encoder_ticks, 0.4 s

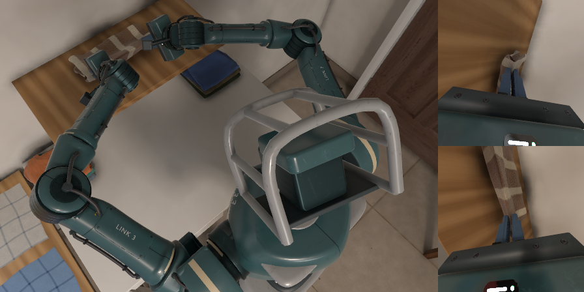R joints 98 30 -82 90 57 -64 -28, 646 -77 1180, 78 21 -58, 60 -3 80, 7. L joints 124 19 -118 86 70 -60 -14, 649 97 1180, 79 8 -61, 61 -2 79, 4. Torso joints 422. Base. Camera 2 221 1891, 32 -29 -90, -66 -75 1
3162,2394,1114,3076,2694,1316,1733,7,3457,2268,701,3030,2848,1362,1894,4,422,0,0,2048

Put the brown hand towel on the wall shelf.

3162,2393,1125,3075,2788,1251,1715,4,3447,2279,723,3031,2947,1320,1829,0,422,0,0,2048
